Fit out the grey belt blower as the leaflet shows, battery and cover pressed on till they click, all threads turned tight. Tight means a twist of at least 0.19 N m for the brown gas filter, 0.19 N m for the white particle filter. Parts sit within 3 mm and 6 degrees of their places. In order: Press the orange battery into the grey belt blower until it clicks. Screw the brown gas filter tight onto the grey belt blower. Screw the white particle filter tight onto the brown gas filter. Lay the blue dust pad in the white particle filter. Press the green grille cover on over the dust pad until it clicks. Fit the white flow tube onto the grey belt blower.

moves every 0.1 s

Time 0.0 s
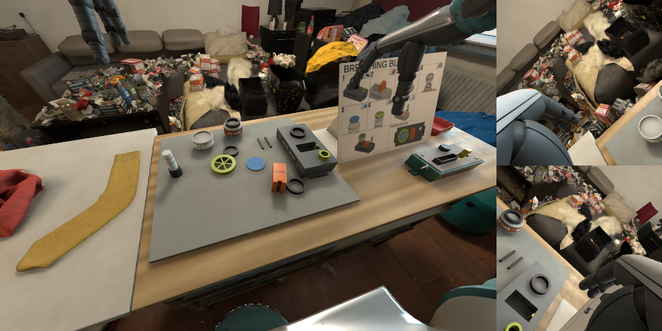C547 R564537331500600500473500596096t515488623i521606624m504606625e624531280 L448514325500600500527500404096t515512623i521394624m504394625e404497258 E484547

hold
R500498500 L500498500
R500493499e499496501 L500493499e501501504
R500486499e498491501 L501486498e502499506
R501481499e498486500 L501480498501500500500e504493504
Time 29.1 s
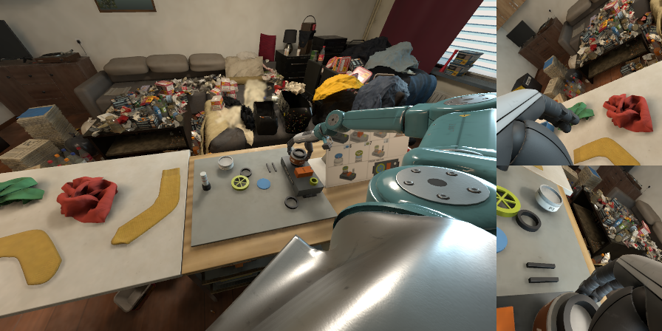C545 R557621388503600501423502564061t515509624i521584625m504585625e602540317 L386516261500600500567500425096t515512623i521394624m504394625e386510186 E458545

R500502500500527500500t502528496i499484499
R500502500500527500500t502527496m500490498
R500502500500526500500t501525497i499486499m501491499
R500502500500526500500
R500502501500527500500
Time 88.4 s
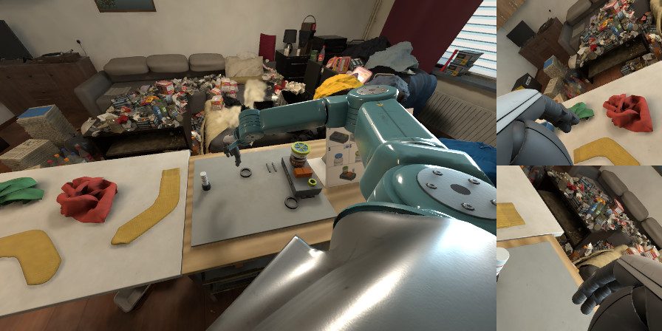C545 R483609367501600499446501584048t515515624i521580625m504577625e570544339 L386516261500600500567500425096t515512623i521394624m504394625e386510185 E458545

R455505488t500504500i500495500m500495500e458505511
R456506488t500504500i500495500e458507508
R456505488500501501500i500497500m500499500e457505506
R458505489t501513498i500491499m500496499
R463504491t500501500i500499500m499500500
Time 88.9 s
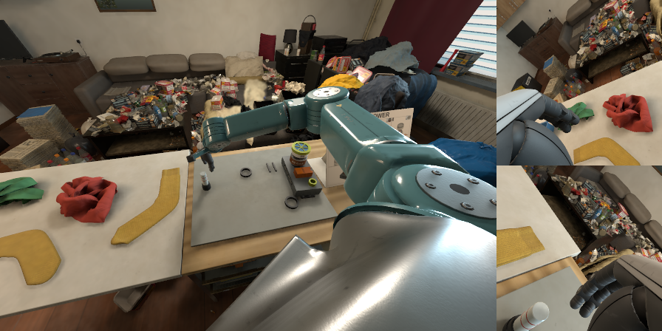C545 R460611361500600499447501585032t516524623i521571625m505572625e548546343 L386516261500600500567500425096t515512623i521394624m504394625e386510186 E458545

R473503493t500505499i500495499m500498499
R484502495t499495501i500503500m500501500
R493501498
Rm500501501
hold
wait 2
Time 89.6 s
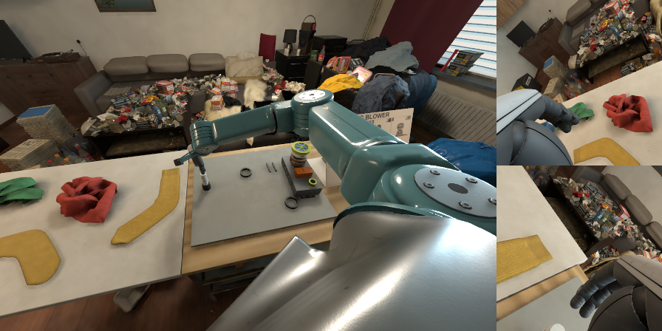C545 R454612359500600500447500585038t515521624i521573625m504573625e540548342 L386516261500600500567500425096t515512623i521394624m504394625e386510186 E458545

R501507501
R501516501501500499500
R501522500
R500524500t500503500i500498500m500497500
R500521500t500509500i500493500m500491500
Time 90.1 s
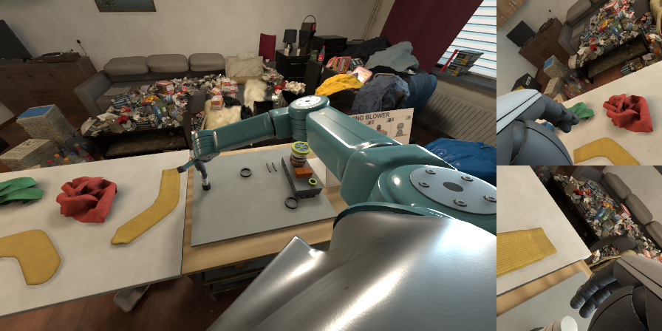C545 R455620360501600500447500585037t515521624i521573625m504573625e538552342 L386516261500600500567500425096t515512623i521394624m504394625e386510186 E458545

R500517500t500512500i500489500m500488500
R500510500t500511500i500489500m500488500
Rt500504500i500490500m500494500
Rt500502499i500499500m500499499
Rt501510496i500497498m500497497
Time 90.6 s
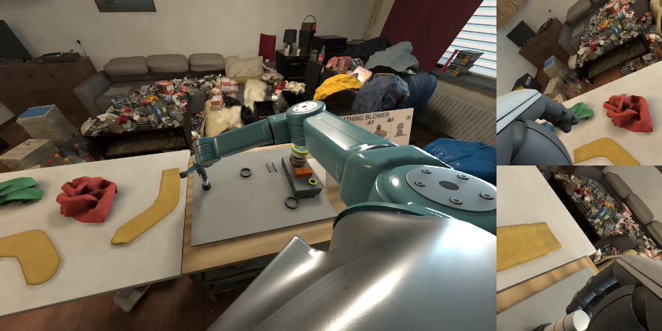C545 R454625360501600500447500585019t515528625i521562626m504562626e538554341 L386516261500600500567500425096t515512623i521394624m504394625e386510186 E458545

Rt502519494i500493497m500495497
Rt502520493i499490496m500493497
R500498500t502518494i499489496
R501489500t501515496i499491497e502492501
R503479500t501511497i500493498m501494498e506485503
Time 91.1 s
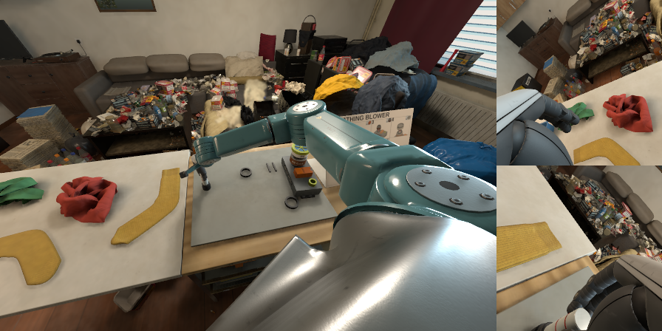C545 R455623360501600500447500585016t515531624i521563625m504562625e538553341 L386516261500600500567500425096t515512623i521394624m504394625e386510185 E458545

R513474500500497500500t501512497
R526476499500494500500
R541481499500489500500t501513496i499492498
R551488498499483500500t501514496
R556491498499478500500t501516495i499490497m500493498
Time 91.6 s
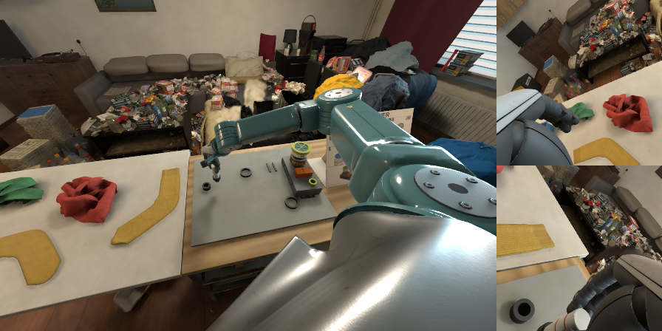C545 R471613359500600501434500575017t515531624i521563625m504562625e558546342 L386516261500600500567500425096t515512623i521394624m504394625e386510186 E458545

R557492498499475500500t501518494i500489496m500492497
R557493498499474499500
R557493498500474499500
R556492498500474500500
R557492498499475500500
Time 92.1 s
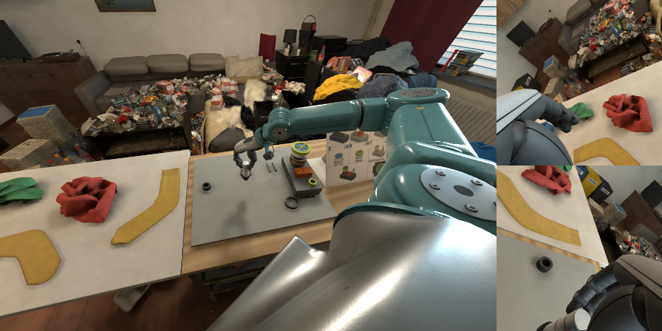C545 R501608358501600501407500538016t515531624i522562625m504562625e590542328 L386516261500600500567500425096t515512623i521394624m504394625e386510186 E458545

R556492499499475500500
R556492499499474499500
R556492499499474499500
R556492499499474500500
R557492498499474500500
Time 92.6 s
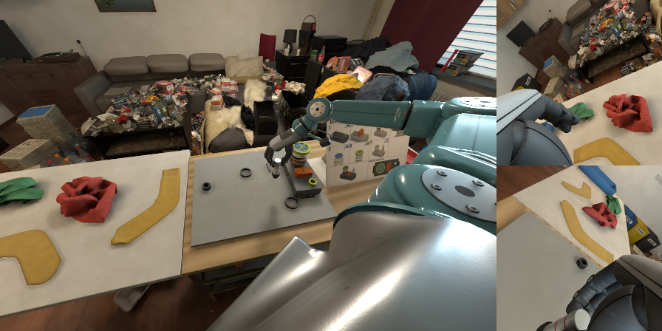C545 R531604357500600501400500493016t515531624i522562625m504562625e605541314 L386516261500600500567500425096t515512623i521394624m504394625e386510186 E458545

R557492498499474500500e510504486 Le500499500
R557492498499474499500
R556493498499476499500
R550498499499482499500
R542503499499488499500
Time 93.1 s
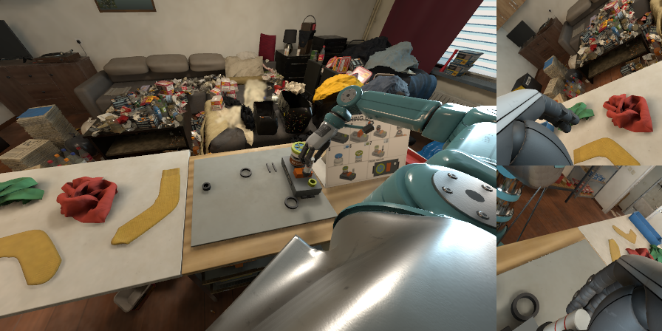C545 R559601356499600501412500453016t515531624i522562625m504562625e609542308 L386516261500600500567500425096t515512623i521394624m504394625e386510185 E458545

R527508500500493499500
R513509500500497499500
R504506500t501515495i499492497m500494497
Rt501512496i499494498m500495498
hold
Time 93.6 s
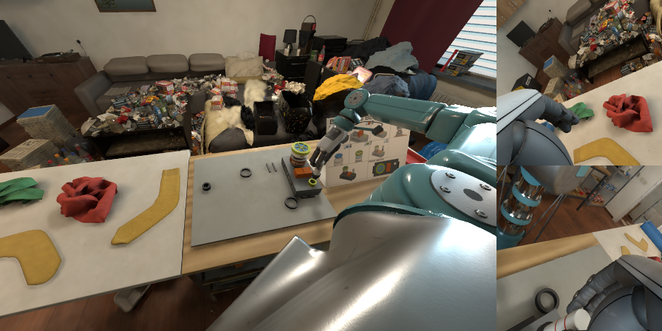C545 R567604356500600501415500447016t515531624i521563625m504562625e609542307 L386516261500600500567500425096t515512623i521394624m504394625e386510185 E458545

Ri499493498
R500502500
R499508500
R499513501
R500514501501500501500
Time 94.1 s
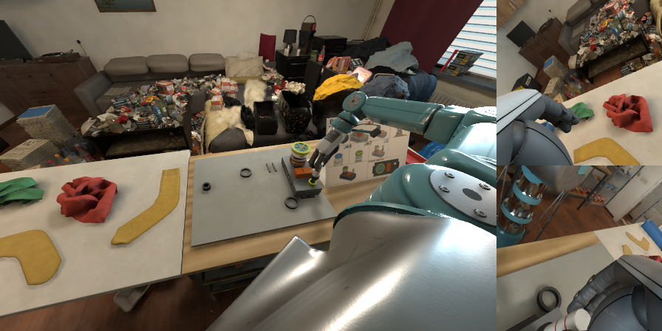C545 R566607356500600500415500447017t515531624i521563625m504562625e609542308 L386516261500600500567500425096t515512623i521394624m504394625e386510186 E458545

R500512501
R501510499
R500509499
R500510500
R500509501
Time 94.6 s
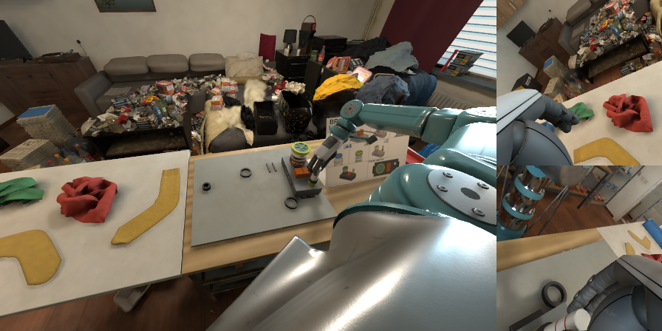C545 R566613356499600501415500447017t515531624i521563625m504562625e608542309 L386516261500600500567500425096t515512623i521394624m504394625e386510186 E458545

R500505500
hold
Rt500514496i500491498m501494498
Rt501516495i500490497m501493497
Rt500513496i500492497m501495498
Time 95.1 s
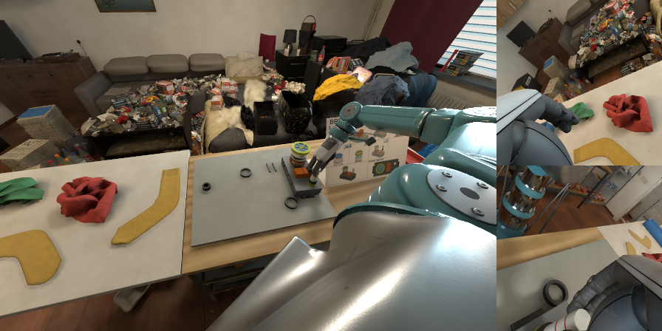C545 R566614356499600501415500447016t515531624i521562625m504562625e608542310 L386516261500600500567500425096t515512623i521394624m504394625e386510186 E458545

Rt500504499i499498499m500498499
Rt500499500i499501500m499501500
Rt500499500i500502500m499502500
Rt500499500i500502500m500502500
R500501500t500498500i500503500m500503500
Rt500494500i500506500m500507500
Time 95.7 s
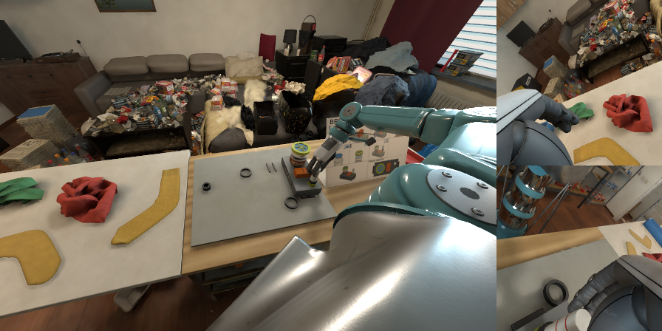C545 R567614356499600501415500447022t515528624i521565625m504565625e608542309 L386516261500600500567500425096t515512623i521394624m504394625e386510185 E458545

Rt500491500i500508500m500509500
Rt500494500
hold
R500499500t500499500
R500491500
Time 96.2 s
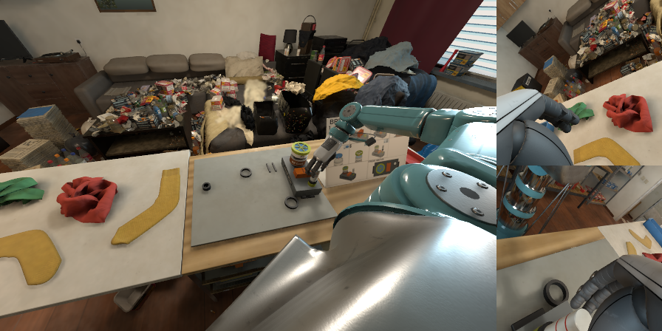C545 R566614356499600501415500447037t515521624i521573625m504573625e608542309 L386516261500600500567500425096t515512623i521394624m504394625e386510186 E458545

R500483500t500498500i500501500m501501500
R500476500
R501472501t500497500i500503500m500503500
R503472504
R505475506t500497500i500503500m500503500
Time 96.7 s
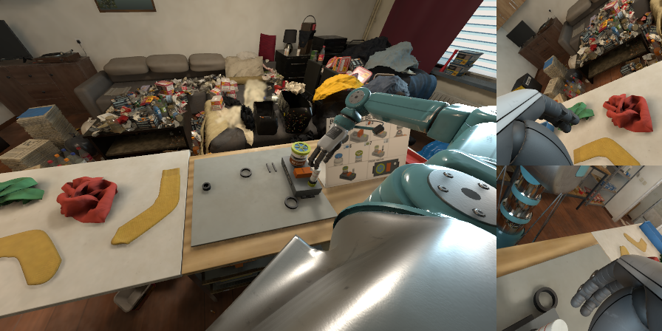C545 R567602357499600502415500447043t515518624i521576625m504576625e609541307 L386516261500600500567500425096t515512623i521394624m504394625e386510186 E458545

R508479510t501496500i500503500m500503500
R511483514
R514488518t500496501i500504501m500504500
R515492519m500502500
R514495517t500496500i500504500m500504500
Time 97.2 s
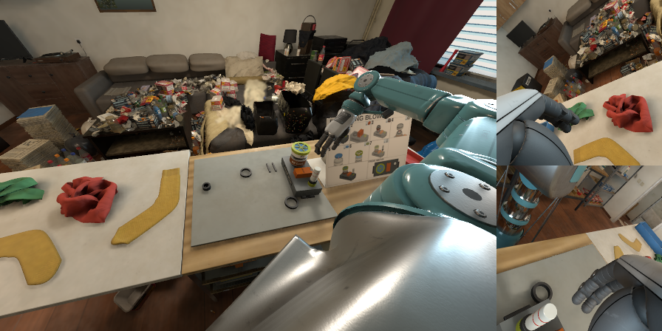C545 R573594364499600501415500447053t515513625i521581626m504581625e606541312 L386516261500600500567500425096t515512623i521394624m504394625e386510186 E458545

R512498514
R507500509m500502500
hold
hold
hold
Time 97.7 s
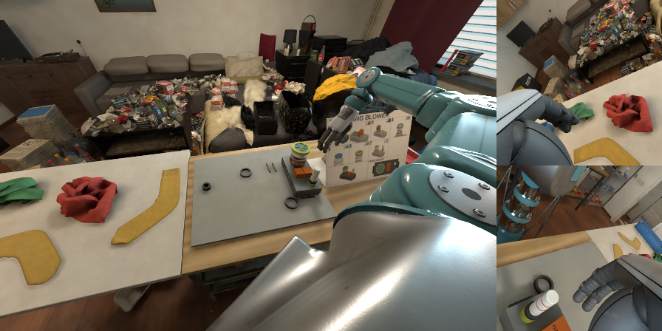C545 R576593368499600501415500447057t515511624i521583625m504583625e604540315 L386516261500600500567500425096t515512623i521394624m504394625e386510185 E458545

hold
hold
hold
hold
hold
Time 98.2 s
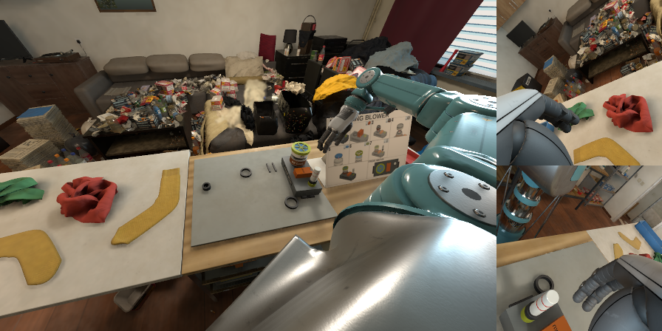C545 R576593368499600501415500447057t515510624i521583625m504583625e604540315 L386516261500600500567500425096t515512623i521394624m504394625e386510186 E458545

hold
hold
hold
hold
hold
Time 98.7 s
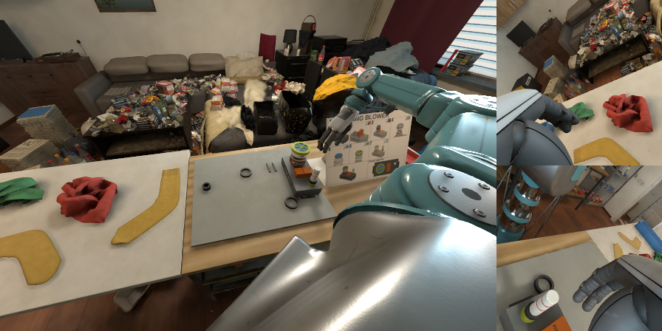C545 R576593368499600501415500447057t515510624i521583625m504583625e604540315 L386516261500600500567500425096t515512623i521394624m504394625e386510186 E458545

done
